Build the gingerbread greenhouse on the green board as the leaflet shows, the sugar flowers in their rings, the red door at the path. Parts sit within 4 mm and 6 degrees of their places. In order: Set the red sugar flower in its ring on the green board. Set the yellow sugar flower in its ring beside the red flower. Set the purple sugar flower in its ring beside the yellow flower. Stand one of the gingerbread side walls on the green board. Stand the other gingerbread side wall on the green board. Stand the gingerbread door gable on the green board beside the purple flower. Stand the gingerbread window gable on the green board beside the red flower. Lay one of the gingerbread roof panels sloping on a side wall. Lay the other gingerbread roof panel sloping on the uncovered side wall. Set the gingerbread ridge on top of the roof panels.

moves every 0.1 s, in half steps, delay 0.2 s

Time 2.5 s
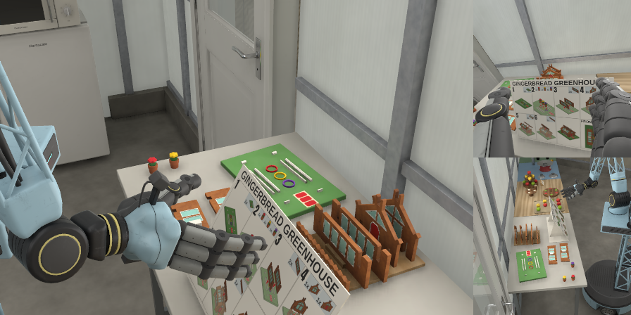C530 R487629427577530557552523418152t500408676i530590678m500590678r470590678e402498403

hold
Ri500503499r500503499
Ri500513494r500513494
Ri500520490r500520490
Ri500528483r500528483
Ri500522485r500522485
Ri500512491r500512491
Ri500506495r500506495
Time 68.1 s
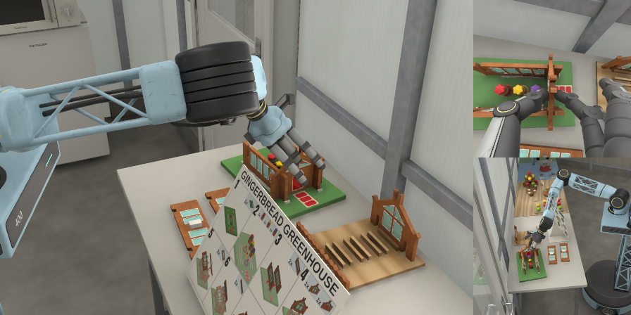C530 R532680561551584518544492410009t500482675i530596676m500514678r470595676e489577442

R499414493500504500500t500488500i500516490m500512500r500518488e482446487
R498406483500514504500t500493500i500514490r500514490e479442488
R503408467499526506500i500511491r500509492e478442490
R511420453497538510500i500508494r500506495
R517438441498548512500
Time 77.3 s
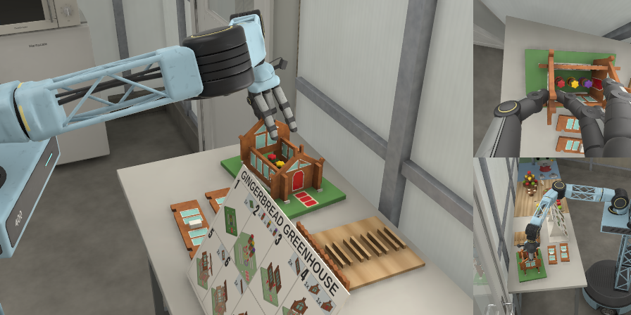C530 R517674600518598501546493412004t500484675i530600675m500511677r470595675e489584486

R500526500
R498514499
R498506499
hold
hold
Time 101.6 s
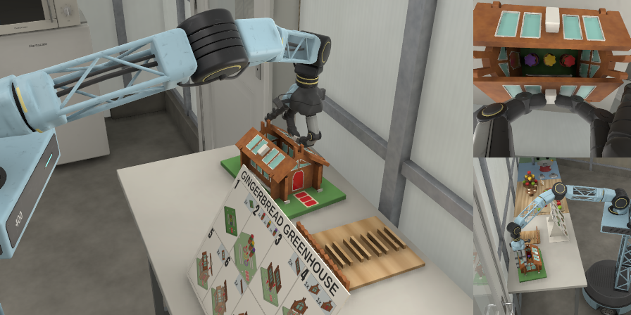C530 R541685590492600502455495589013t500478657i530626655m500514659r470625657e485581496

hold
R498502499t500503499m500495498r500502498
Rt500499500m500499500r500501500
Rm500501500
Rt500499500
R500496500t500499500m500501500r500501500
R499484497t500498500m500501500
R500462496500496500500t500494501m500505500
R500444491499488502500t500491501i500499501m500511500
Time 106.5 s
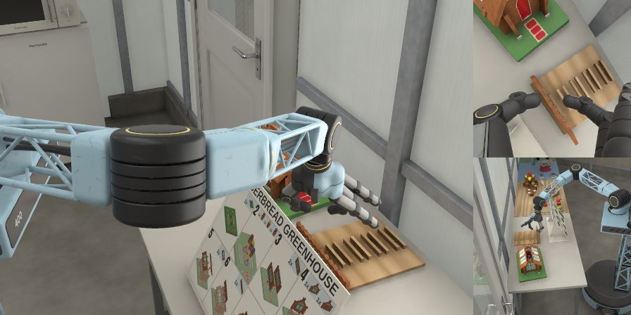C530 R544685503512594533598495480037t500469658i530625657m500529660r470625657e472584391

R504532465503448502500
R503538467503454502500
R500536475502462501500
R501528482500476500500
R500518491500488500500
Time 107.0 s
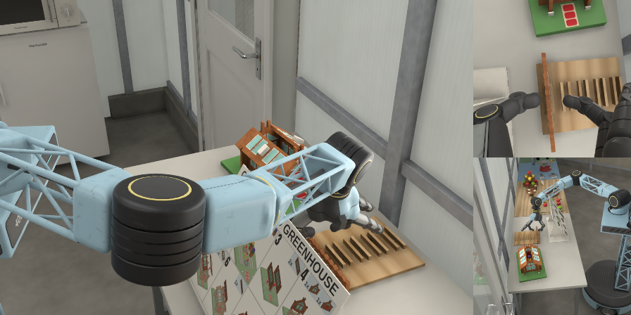C530 R544693494495593537596495526037t500469658i530625657m500529660r470625657e471601386

R500510496
R499504497
R501500498500500500500
R500500500
hold
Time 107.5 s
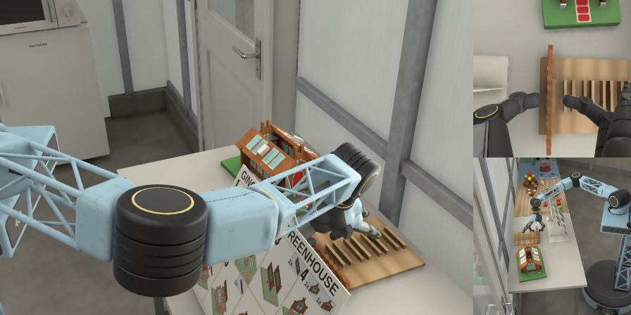C530 R544697492491593537594495534037t500469658i530625657m500529660r470625657e471606386

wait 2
R500506500t500505500m500497500
R498514499t500507500m500495500
R499524497500498500500
R499528497m500495500
R498530499m500495500
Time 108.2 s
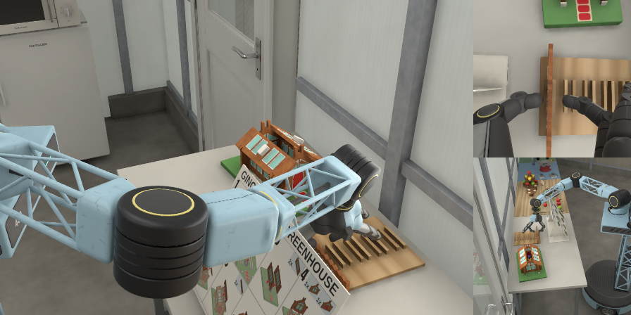C530 R544699492491592537594495534032t500472658i530625657m500527660r470625657e471607386

R498528499t500502500m500495500
R500522500t500503500m500495500
R501514498t500503500m500495500
Rt500504500m500495500
Rt500504500m500495500
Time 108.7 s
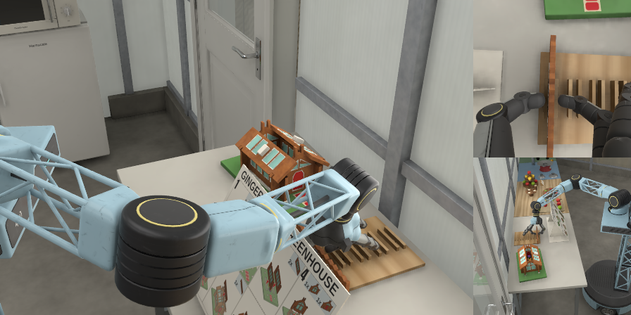C530 R544706492491592537593495535020t500476658i530625657m500519660r470625657e471611387

Rt500504499m500495500
Rt500504499m500495500
Rt500504499m500495500
Rt500499500m500499500
Rt500503498i500498502m500494496r500497503
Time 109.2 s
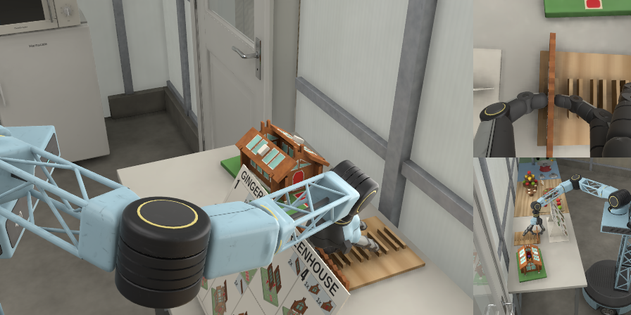C530 R544706492491592537593495535008t500481658i530625657m500512660r470625657e471612387

Rt500508495i500494505m500487491r500493506
Rt500511493i500491508m500483488r500493506
R499492502i500492507m500484490r500492506
R499480502t500511495i500492506m500483491r500492506
R500456504i500492506r500492506
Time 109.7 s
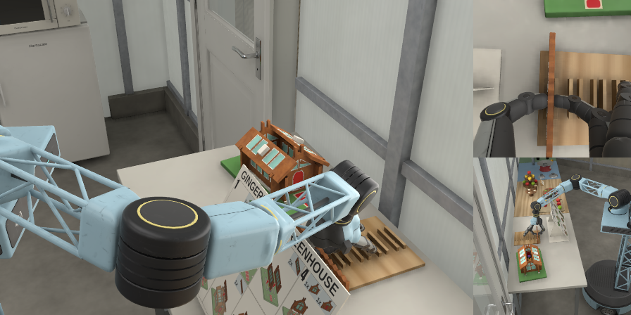C530 R544706492491592537593495535004t500483657i530618662m500510658r470619662e471612387

R500432509i500494504r500492505
R496412523500498500500i500498501m500483490r500492505
R492400539500496500500r500492505
R489402560500496500500r500492505
R486408577500496500500r500492504
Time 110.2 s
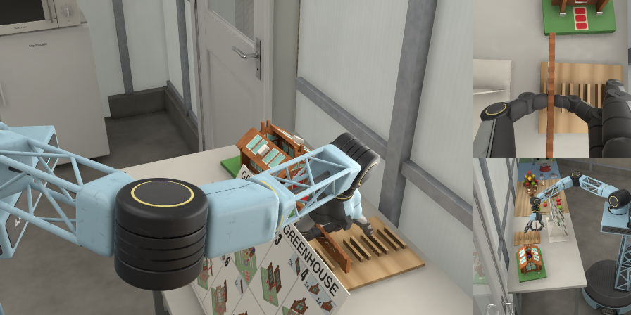C530 R544690495491593537593495536004t500483657i530605672m500510659r470606670e471604387

R483424594500496500500
R483436603500496500500
R481448611502496501500i500505497r500496501
R479456614502496501500
R477468618500496500500
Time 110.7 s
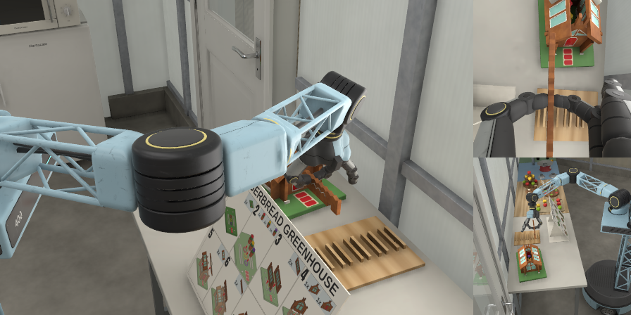C530 R539669519490593536592494539004t500483657i530603673m500510659r470597675e477591398

R477476621500496500500
R478482623500496500500
R479486622500496500500
R476494622501496498500
R478502621503496499500
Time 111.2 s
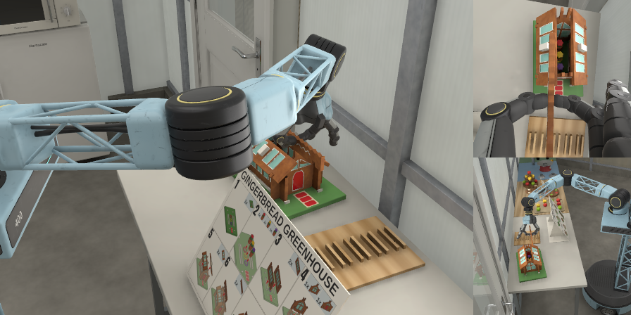C530 R533662551488593535590495543004t500483657i530608670m500510659r470594676e487586422

R480512608
R485516591501498498500
R489514560
R493510533
R497506514
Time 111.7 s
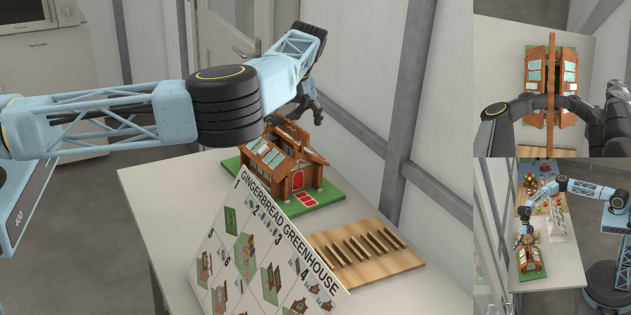C530 R528664580487593535589495546004t500483657i530608670m500510659r470594676e492588447

R500502504
hold
R500500500
hold
hold
hold
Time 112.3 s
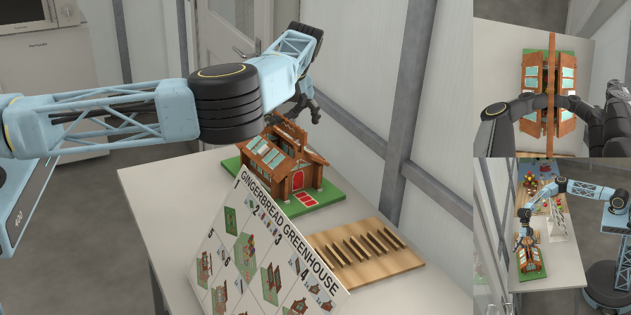C530 R527665583488593536589495545004t500483657i530608670m500510659r470594676e492589451

R500502500
R500506500
R500510500
R500516500
R500528500
R500538500
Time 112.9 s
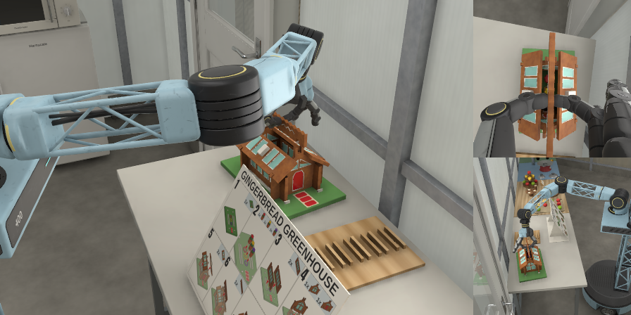C530 R527667583487593536589495545004t500483657i530608670m500510659r470594676e493590451

R500538500
R500534500
R500524500
R500514500
R498506499
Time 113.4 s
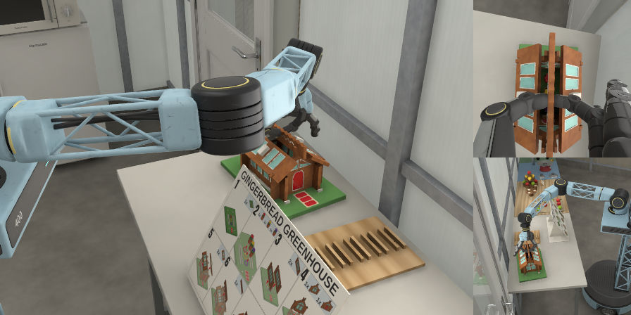C530 R528676583487593536589495545004t500483657i530608670m500510659r470594676e493595452

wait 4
R500500500t500505497m500491495
Rt500499500m500499500
Rm500500501
R500498500m500501500
R500492500t500499500
R500482500i500501499m500501499r500502499
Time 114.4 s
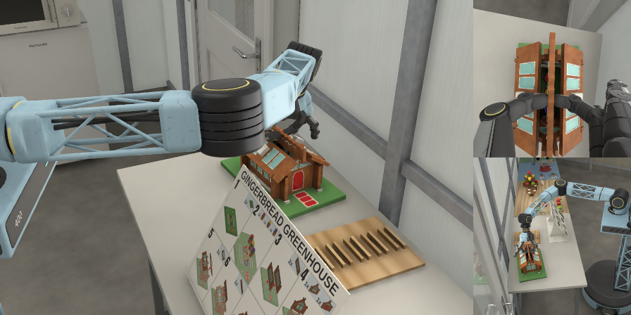C530 R527677583488593536589494545007t500481657i530608670m500511660r470594676e493596452

R498466499t500495500i500502499m500505499r500504498
R497450498t500491500i500507495m500511499r500514493
R491436492t500488500i500511492m500514500r500522488
R481430485t500488502i500507495m500513501r500520488
R472426477t500488502i500507495m500512501r500514490
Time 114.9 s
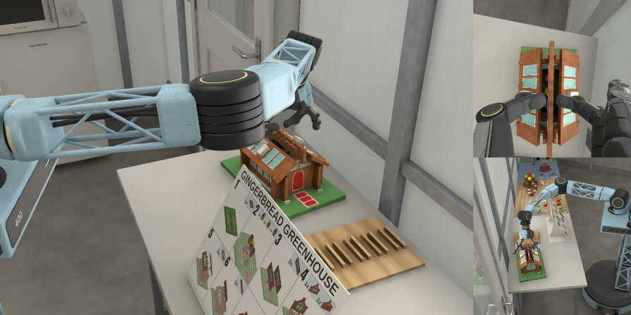C530 R527669583488593536589494545020t500476657i530611668m500519659r470603672e493592451

R461430471t500489506i500506495m500511503r500509492
R454438464t500489510m500511508r500506495
R448448459t500492509i500505496m500508508r500504496
R448460459t500496505i500505496m500505506
R452468463t500499501r500501499
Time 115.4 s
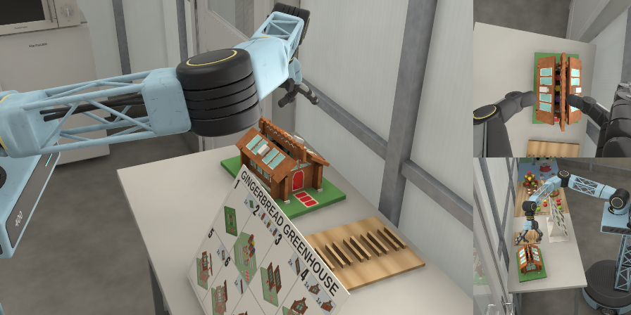C530 R517651575488593536589494545056t500459665i530620661m500538665r470623658e490580442

R465482473499500502500t500499500
R479490484t500502498i500502498r500501500
R491498492t500502497
R497500498t500501498
Rt500500499i500503497
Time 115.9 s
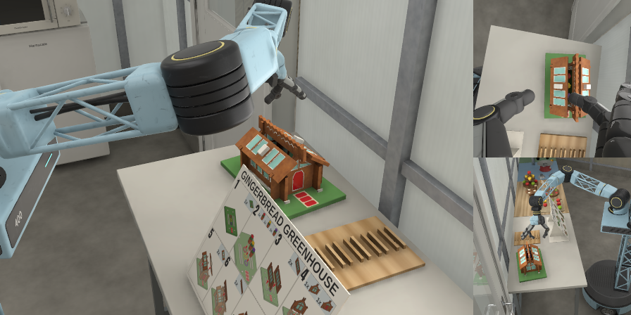C530 R508645568488593536589494545061t500456668i530623659m500541669r470625656e486573431

hold
hold
hold
hold
hold
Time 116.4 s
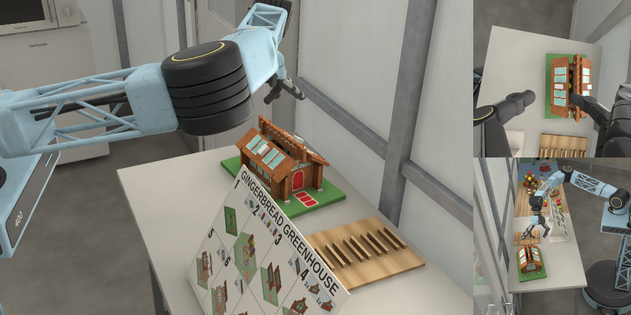C530 R508645568488593536589494545060t500457667i530622659m500541669r470625657e486573431

hold
hold
hold
hold
hold
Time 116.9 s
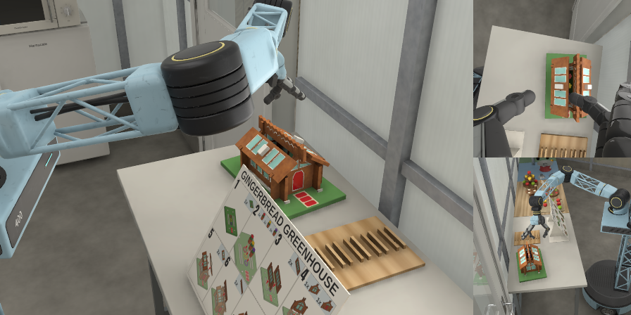C530 R508645568488593536589494545060t500457667i530622659m500541669r470625657e486573431

done
